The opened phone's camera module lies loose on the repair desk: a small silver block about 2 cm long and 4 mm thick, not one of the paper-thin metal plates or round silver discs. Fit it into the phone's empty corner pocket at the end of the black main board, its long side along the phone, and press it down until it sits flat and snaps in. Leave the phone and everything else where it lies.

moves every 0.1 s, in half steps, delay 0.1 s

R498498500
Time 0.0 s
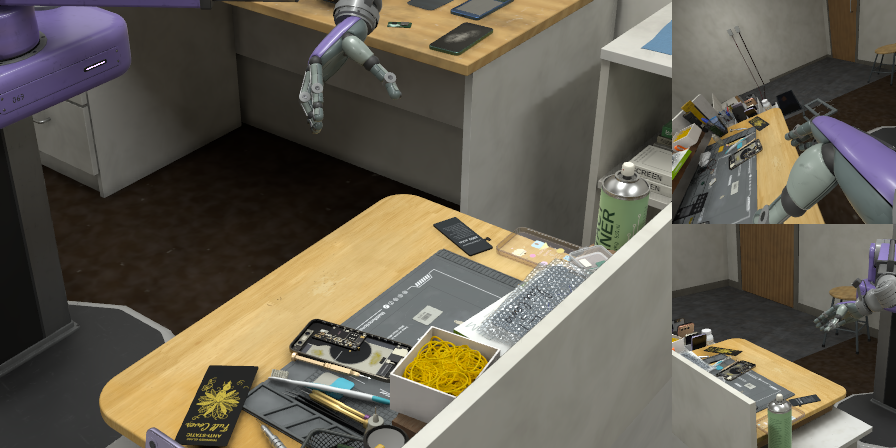C532 R498669596537557427407516466093t515490622i521603619m504605623r487605619l472601598e480638647

Rm500499500
Ri498500500m500485501r500493502l500498501
Ri496500500m500461494r500464501l501481507
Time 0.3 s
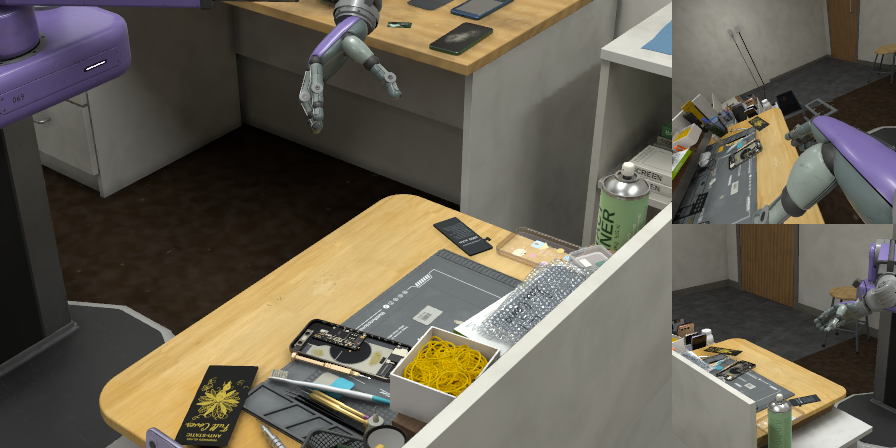C532 R498669596537557427407516466093t515490622i521603619m504604623r487605619l472601598e480638647

Ri495500500m501442477r501441485l504457503
Rm502447465r503437465l509439482
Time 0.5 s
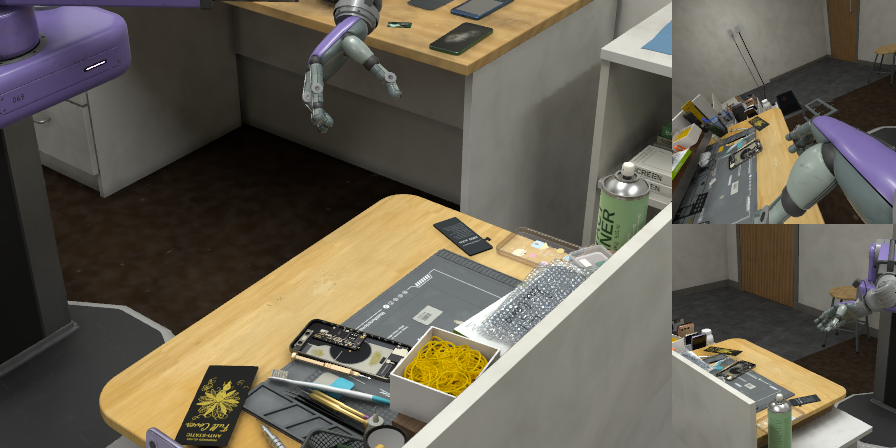C532 R498669596537557427407516466087t515490622i519603619m504580622r487585623l472592603e480638647

Rm502468470r505459461l509450468
Ri499500500r503483471l507472469
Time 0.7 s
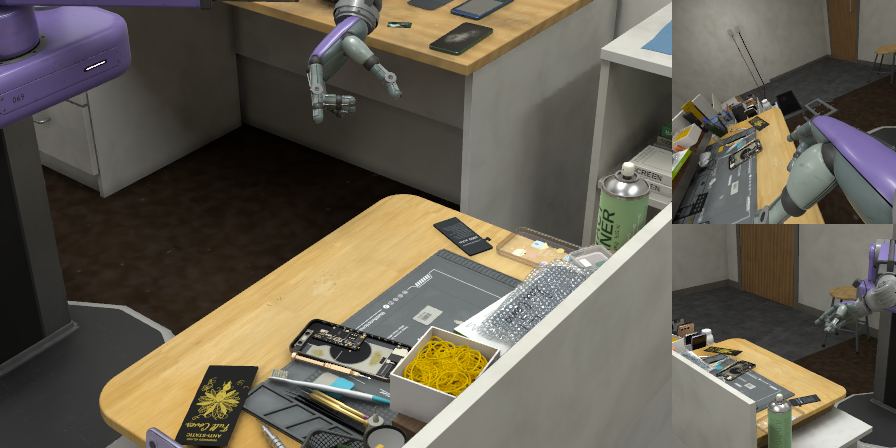C532 R498669596537557427407516466068t515490622i516603619m505543599r490541600l477549597e480638647

Rm501497493r501497490
Rr500499493l502498494
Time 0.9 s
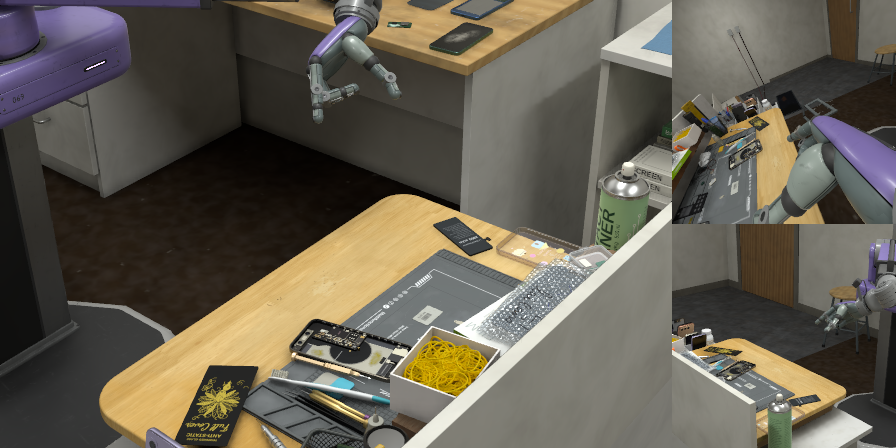C532 R498669596537557427407516466065t515490622i516603619m506537589r491532583l481534575e480638647

R500498490504496503500t500504500i500497501l501499497
R503498474507490508500t500508500i500494502
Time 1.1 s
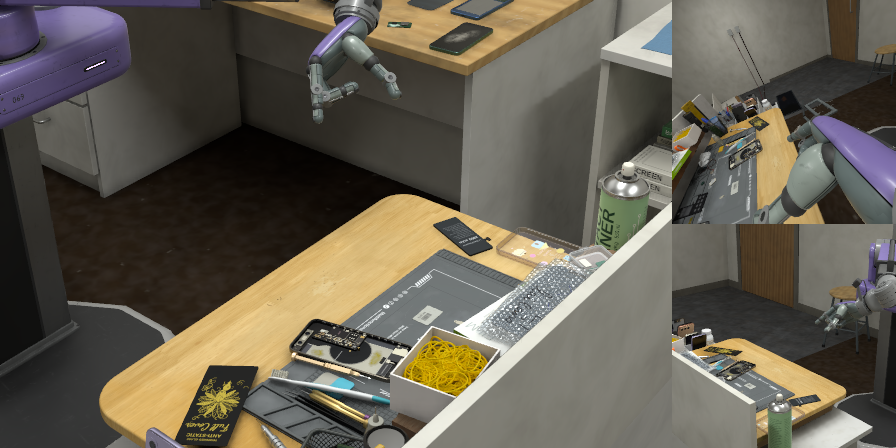C532 R498669596537557427407516466065t515490622i516603619m506537587r491532581l482533572e480638647

R508498453512482513500t500510500i499491503
R511498437515476515500t500511500i499490503
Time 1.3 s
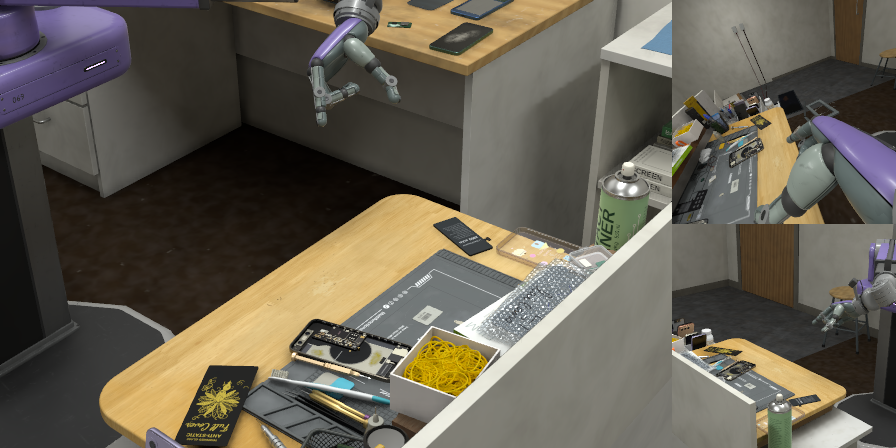C532 R499669593538561430408514462058t515495622i516599620m506537587r491532579l482532570e480638645

R515500428517472518500t500510496i499489497
R515502426516470520500t500512489i500489491
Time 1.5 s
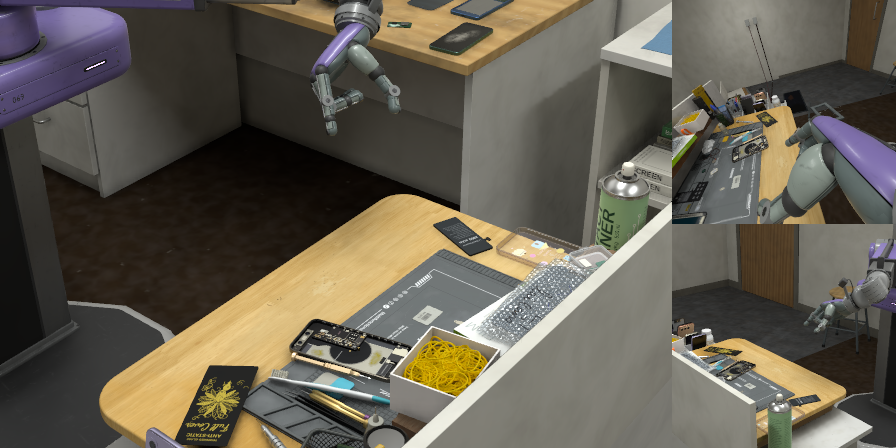C532 R501669586540567438411511455048t515502622i515593621m506537587r491532578l482532570e479636639

R516504422518470520500t500510487i501489485
R517504420518470520500t501509488i502490486
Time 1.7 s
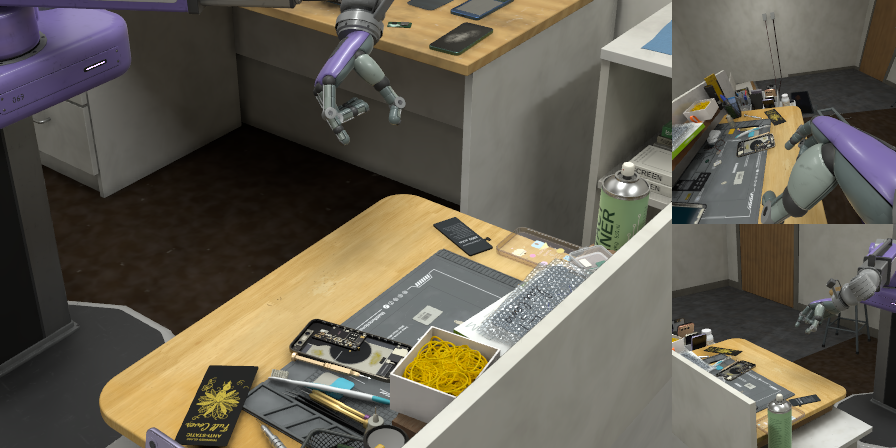C532 R503670579541574446416507446036t515510616i515585617m506537587r491532578l482532570e480635631

R517506418518470520500t501508492i502490491
R517508418516472520500t501509495i501490497
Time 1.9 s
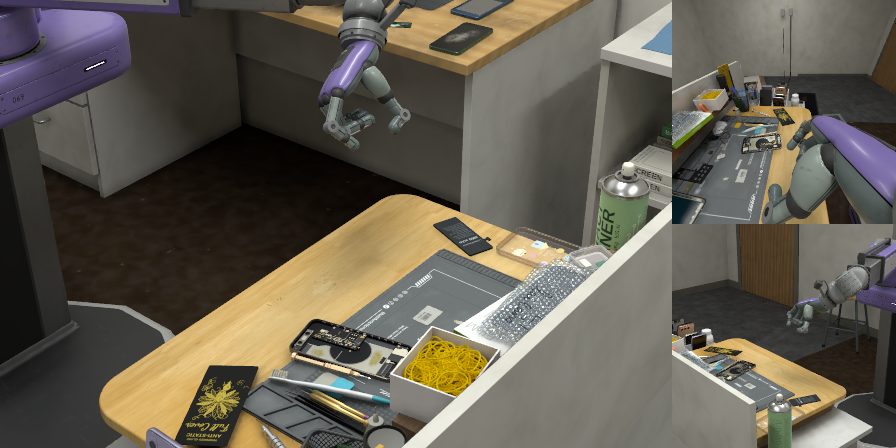C532 R505671571540580456422505438028t516515608i516579607m506537587r491532578l482532570e480633622

R517510416516472520500t501510496
R519512416516470520500t500504498i500495500
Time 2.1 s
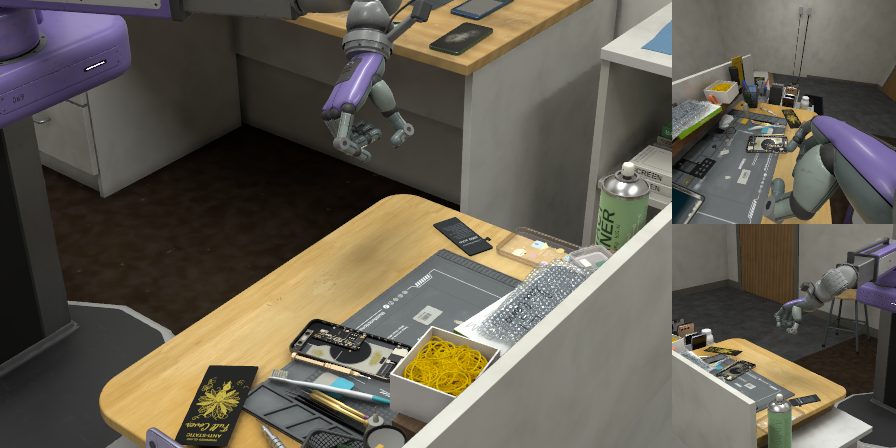C532 R507673563538586465428503431020t516520605i517573605m506537587r491532578l482532570e482632613

R520516414512468519500t501504499i501496500
R520524412506468520500t500501500i500499499
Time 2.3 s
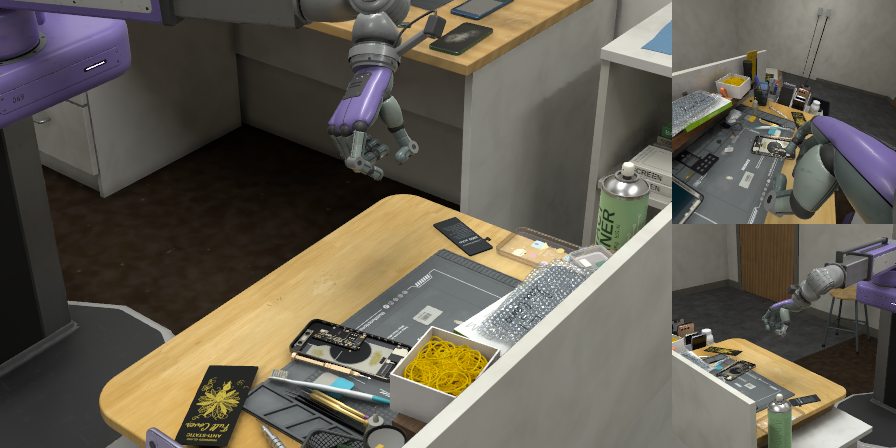C532 R509674554535590474436502423015t517524604i517570606m506537587r491532578l482532570e484631604

R520534414500466520500t500505499i501493497m500499498r500499498l501500499
R522546413496466520500t501500500i500499500m500499500r500500499l500500501
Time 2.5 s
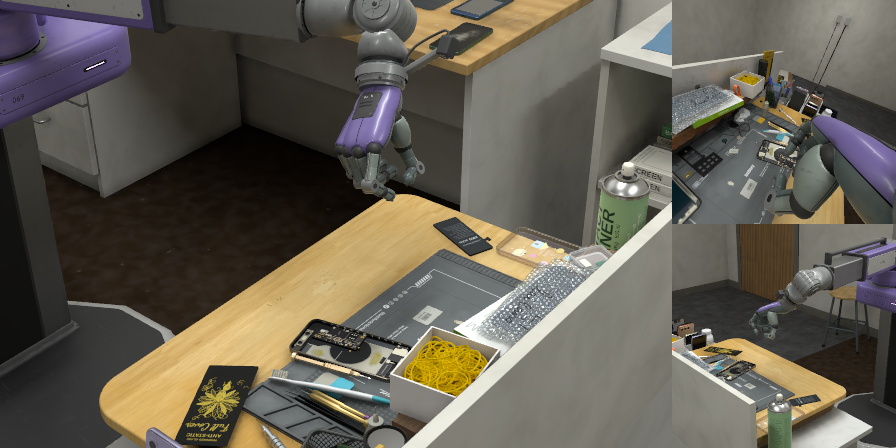C532 R511677546531593479445500417013t517525604i517569605m506537587r491532578l482532570e485632595

R522554413496466518500t500501500i500499500
R521560408496466518500i499502501m500500501
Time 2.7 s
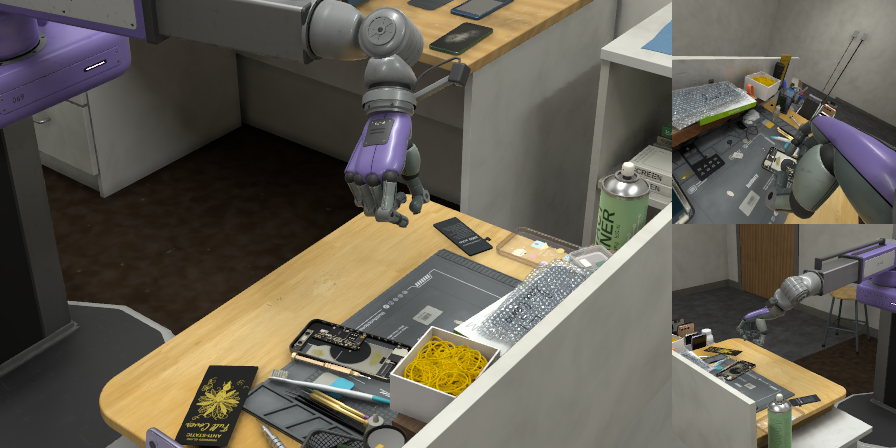C532 R514683537526595482456495411009t517526604i518566604m507536586r491531578l482532570e487636587

R519558418498470518500t500501500
R516550434497476514500
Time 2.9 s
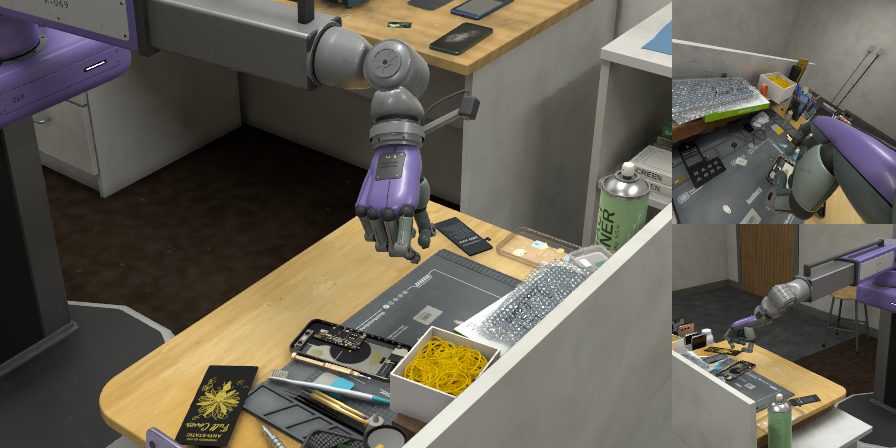C532 R516689527522596484467492406010t517527604i518567605m507536587r491532578l481532571e489642578

R512536453498482510500i500501500
R506522473499488506500
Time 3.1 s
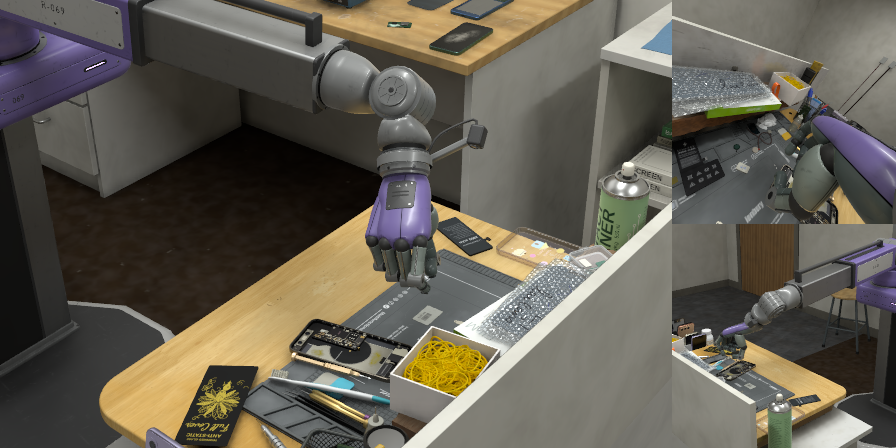C532 R518695521518597485475490404010t517527604i518568605m507536587r491532578l481532571e491647571

R501510486
R499502494498498500500
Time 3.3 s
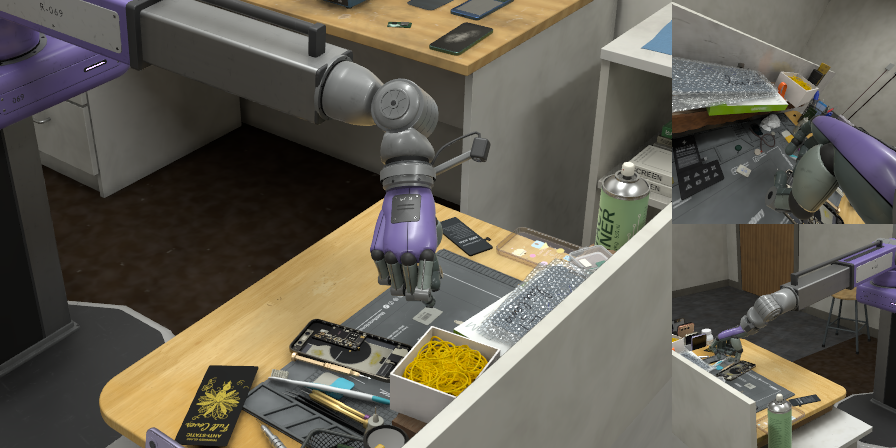C532 R518697519516598486479489403010t517527604i518568605m507536587r491532578l481532571e492649568

hold
hold
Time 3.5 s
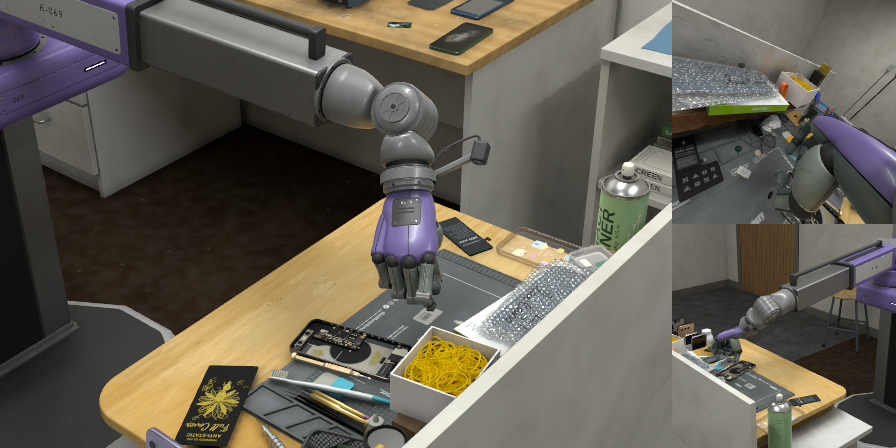C532 R518697518517598485479489403010t517527604i518568605m507536587r491532578l481532571e491650568

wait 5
R496496501
hold
